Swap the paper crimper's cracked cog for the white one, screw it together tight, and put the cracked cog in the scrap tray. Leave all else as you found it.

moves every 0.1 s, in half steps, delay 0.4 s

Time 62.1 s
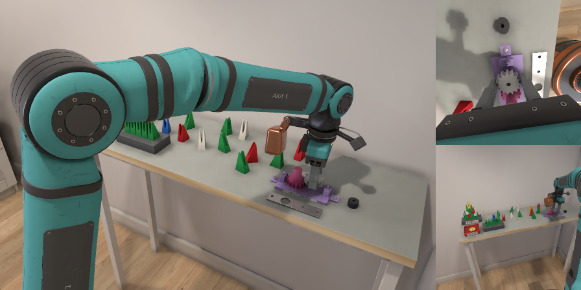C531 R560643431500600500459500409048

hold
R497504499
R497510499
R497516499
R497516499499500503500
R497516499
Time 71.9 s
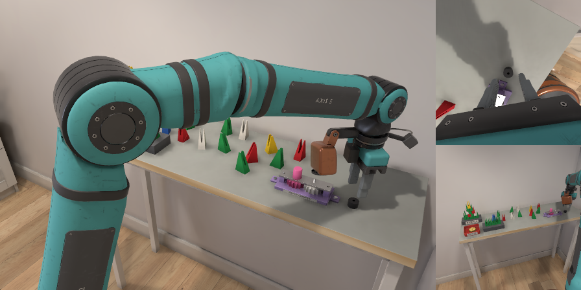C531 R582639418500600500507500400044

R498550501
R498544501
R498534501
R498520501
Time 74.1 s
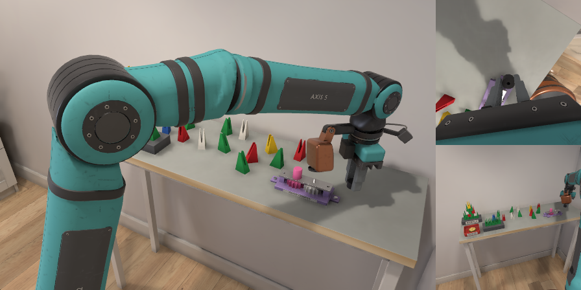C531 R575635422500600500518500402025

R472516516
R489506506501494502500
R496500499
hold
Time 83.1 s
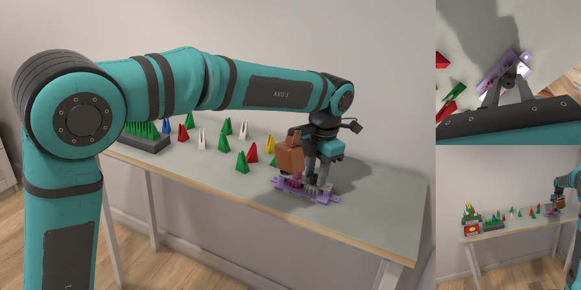C531 R560642431500600500544500410025

R499498498499546498500
R499498498499592498500
R497498499499626498500
R497498499499632498500
R497498499500634500500
R497498499500634500500
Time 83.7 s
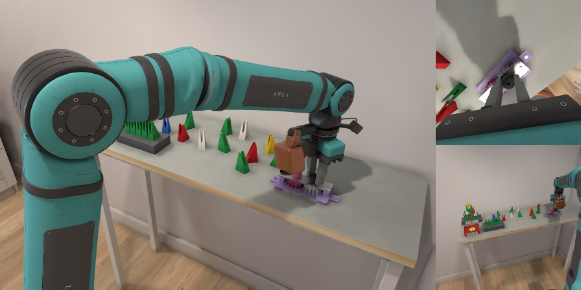C531 R560642431500600500532500405025

R497498499500634500500
R498498501500634500500
R498498501500634500500
R498498501500636500500
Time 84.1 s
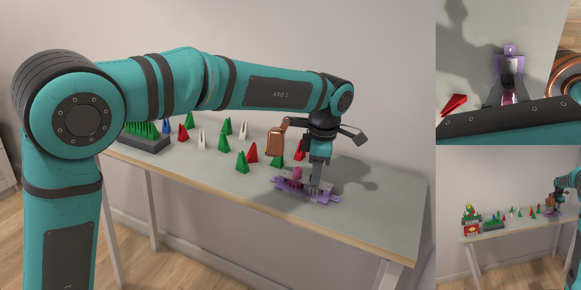C531 R560642431500600500455500411025

R500498500499636498500
R500498500499634498500
R500498500500634500500
R500498500500634500500
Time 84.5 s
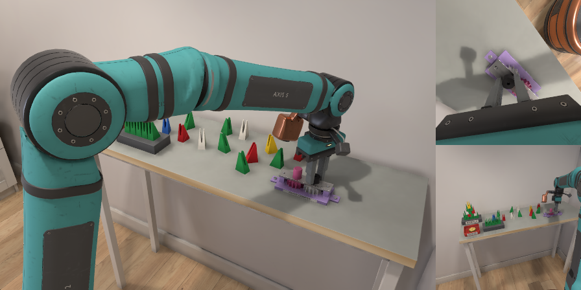C531 R560642431500600500404500471025

R500498500499634498500
R500498500499634498500
R500498500499634498500
R500498500499636498500
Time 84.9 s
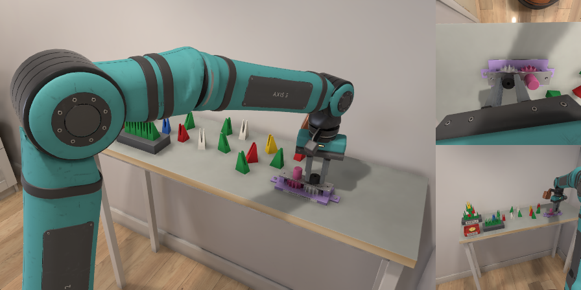C531 R560642431500600500413500549025

R500498500499636498500
R500498500499636498500
R500498500500634500500
R500498500500634500500
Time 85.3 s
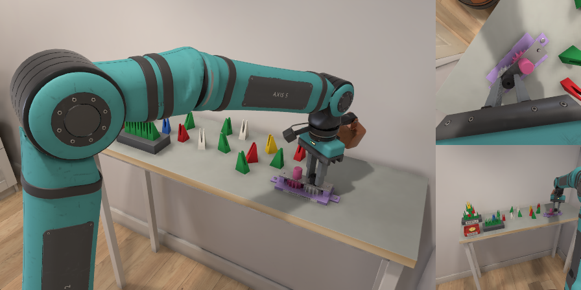C531 R559642431500600500475500597025

R499498498500634500500
R499498498498634501500
R499498498498634501500
R499498498498634501500
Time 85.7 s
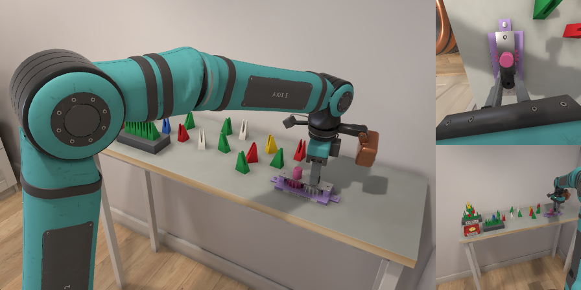C531 R559642431500600500554500584025

R499498498500634500500
R499498498500634500500
R499498498500634500500
R499498498500608500500
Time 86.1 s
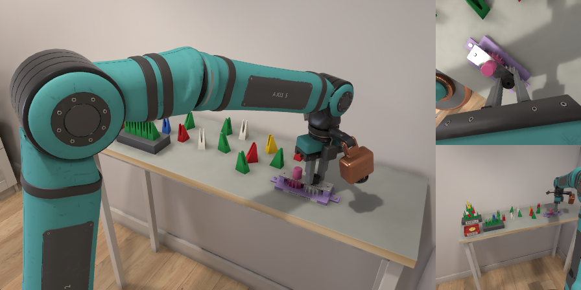C531 R560642431500600500598500520025

R499498498500564500500
hold
hold
hold
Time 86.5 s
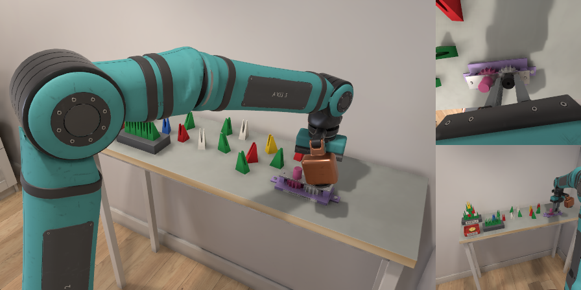C531 R560642431500600500582500443025

R499498498500500500510
R499498498500500500509
hold
hold
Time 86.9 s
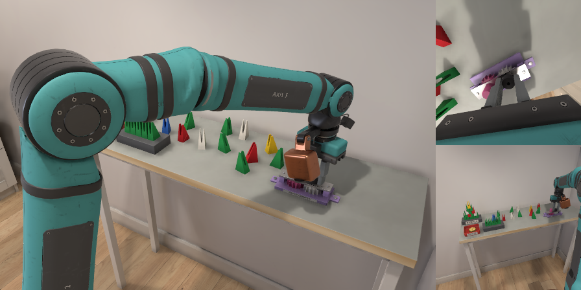C531 R560642431500600500570500429025

hold
R497496499500490500500
R497496499500474500500
R497498499500442500500
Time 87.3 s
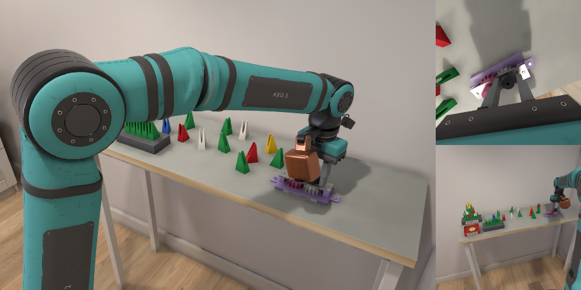C531 R560642431500600500570500429034

R498498501500406500500
R498498501500378500500
R498498501500366500500
R497498499500362500500
R499498498500362500500
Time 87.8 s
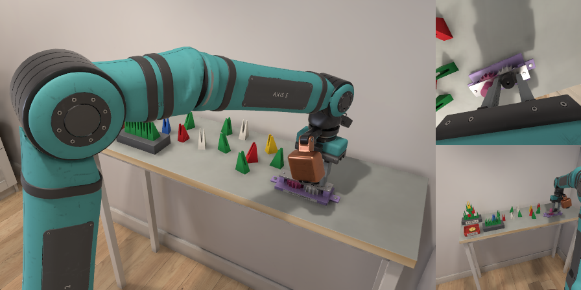C531 R560642431500600500584500445034

R499496498500362500500
R499496498500362500500
R497496499502362499500
R497498499502362499500
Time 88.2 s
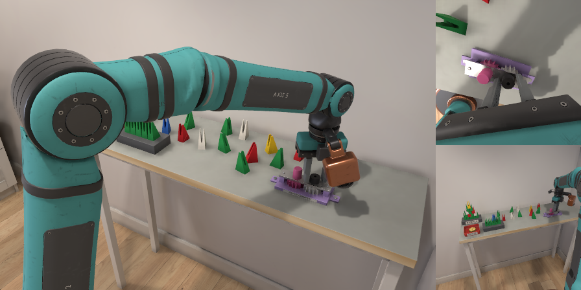C531 R560642431500600500598500521034

R497498499502362499500
R498498501499362498500
R498498501500362500500
R498498501500364500500
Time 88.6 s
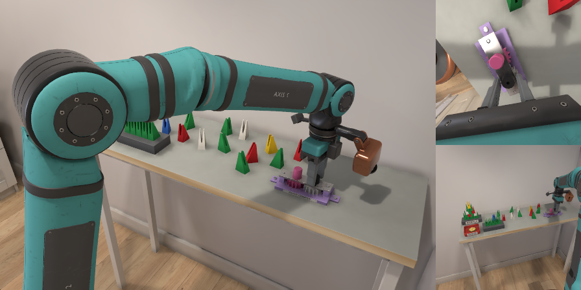C531 R560642431499600500550501587034

R499498498500364500500
R499496498502362499500
R499496498503362501500
R499496498501362502500
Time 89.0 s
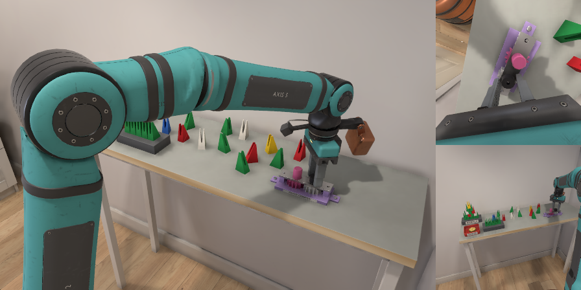C531 R560642431500600499470501595034

R499498498500362500500
R497498499500362500500
R497498499500362500500
R497498499500362500500
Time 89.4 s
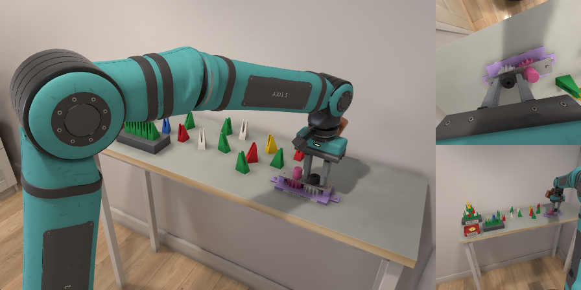C531 R560642431500600500409500543034

R500498500500362500500
R498498501500362500500
R498498501498364501500
R497498499498364501500
